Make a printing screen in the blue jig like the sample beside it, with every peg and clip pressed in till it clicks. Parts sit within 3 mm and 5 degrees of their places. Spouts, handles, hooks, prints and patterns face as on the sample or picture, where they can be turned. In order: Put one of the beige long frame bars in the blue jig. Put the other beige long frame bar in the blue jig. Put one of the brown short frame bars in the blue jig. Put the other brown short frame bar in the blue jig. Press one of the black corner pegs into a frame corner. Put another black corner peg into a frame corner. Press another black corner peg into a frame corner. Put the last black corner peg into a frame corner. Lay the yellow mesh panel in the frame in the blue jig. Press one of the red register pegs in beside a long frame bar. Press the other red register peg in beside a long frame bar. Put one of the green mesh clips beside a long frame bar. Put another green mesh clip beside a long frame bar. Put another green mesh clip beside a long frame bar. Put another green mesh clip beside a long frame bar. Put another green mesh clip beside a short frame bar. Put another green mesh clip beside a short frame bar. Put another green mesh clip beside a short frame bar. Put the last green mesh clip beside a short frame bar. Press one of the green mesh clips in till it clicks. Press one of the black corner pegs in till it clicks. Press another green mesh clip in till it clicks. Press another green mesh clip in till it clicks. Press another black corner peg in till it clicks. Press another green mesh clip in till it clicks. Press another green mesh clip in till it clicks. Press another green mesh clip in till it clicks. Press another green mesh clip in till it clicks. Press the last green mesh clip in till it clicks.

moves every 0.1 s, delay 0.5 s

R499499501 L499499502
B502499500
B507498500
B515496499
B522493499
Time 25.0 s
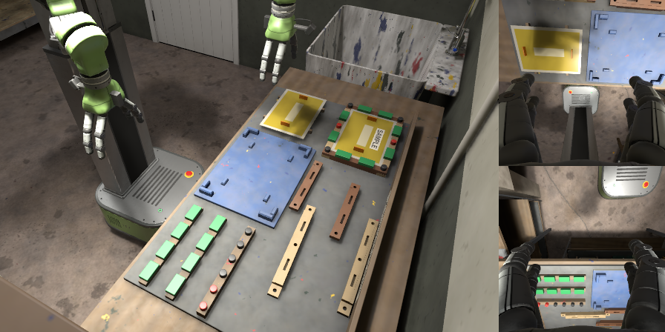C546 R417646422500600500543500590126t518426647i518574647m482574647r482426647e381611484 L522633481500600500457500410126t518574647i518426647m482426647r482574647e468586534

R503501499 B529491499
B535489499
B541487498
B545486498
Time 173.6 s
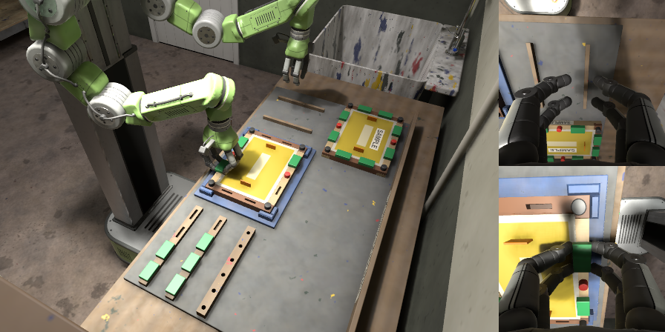C546 R482686432501600499411501545020t518483645i518519646m482518645r482482646e408644447 L540668521500600500545500589030t518523646i518477646m482477647r482523647e469631533

R499499500t500505498i500492497m500492497r500508497
Rt500499500i500501500m500501500r500499500
R499499500t500499500m500501500r500499500
Rt500499500i500501500m500501500r500499500
Rt500498500i500502500m500502500r500498500
R499499500t500495500i500505500m500505500r500495500
R499498500t500494500i500506500m500506500r500494500
R499496500t500495501
R499491498m500503501
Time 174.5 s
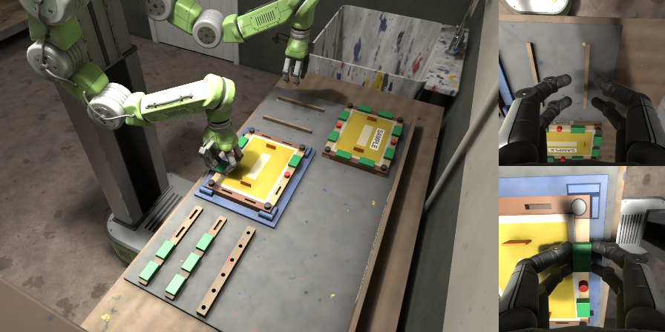C546 R482686432501600499411501545024t518481646i518521646m482520646r482480646e408644447 L540668521500600500545500589030t518523646i518477646m482477647r482523647e469631533

R498486493r500499501
R497485482
R495489471i500500501
R494494459
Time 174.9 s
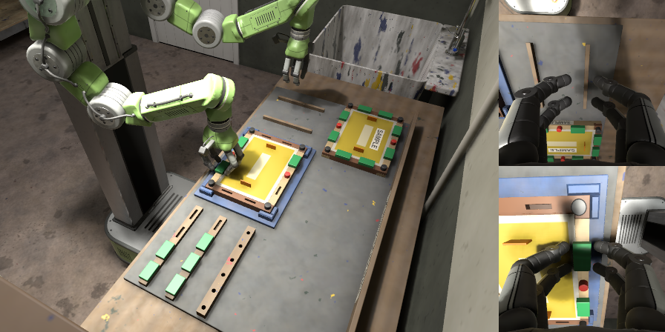C546 R482686432501600499411501545034t518475646i518526646m482525646r482475646e408644447 L540668521500600500545500589030t518523646i518477646m482477647r482523647e469631533

R493497452
R492499449
R492500448500500501500
R492500448
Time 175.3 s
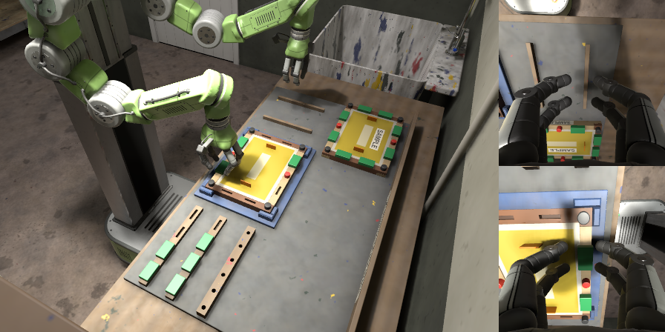C546 R481681427501600499411501545038t518473647i518527646m482527647r482473647e409642446 L540668521500600500545500589030t518523646i518477646m482477647r482523647e469631533

R492499449
R493499450
R493500451
R494504458
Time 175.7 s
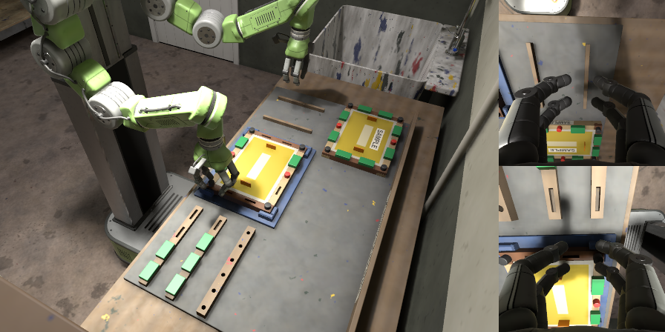C546 R478680407500600500411500545038t518473647i518527647m482527647r482473647e412640442 L540668521500600500545500589030t518523646i518477646m482477647r482523647e469631533

R495509468
R497514482
R498517493
R499514499
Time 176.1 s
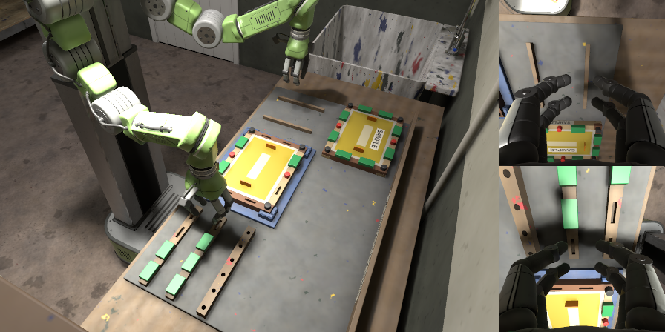C546 R476680385500600501411499545038t518473647i518527647m482527647r482473647e418637433 L540668521500600500545500589030t518523646i518477646m482477647r482523647e468631533

R499510501
hold
hold
hold
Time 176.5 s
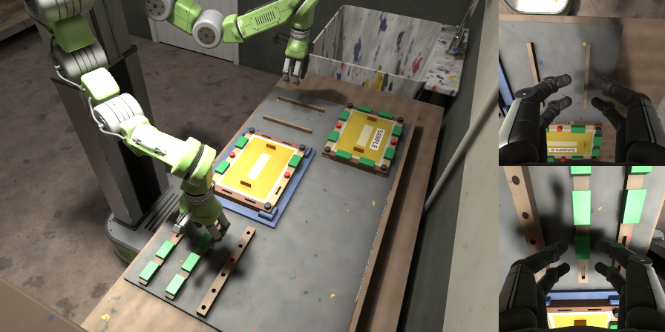C546 R474685373500600501411499545038t518473647i518527647m482527647r482473647e421637426 L540668521500600500545500589030t518523646i518477646m482477647r482523647e468631533

hold
R499504500t500505500i500494500m500494500r500506500
R498508500
R498507501t500505500i500494500m500494500r500506500
